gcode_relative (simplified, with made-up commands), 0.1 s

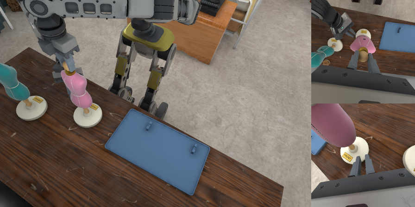R 482 -86 73, 50 46 -74, 68 -74 0, 13. L 501 -17 324, 0 0 -100, 15 99 0, 26. Base. Camera 794 389 794, -52 -17 -84, -43 90 8

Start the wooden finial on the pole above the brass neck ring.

T2 G91 G1 X0.0 Y0.5 Z0.0 A-0.1 B0.5 C-11.9 S0.1
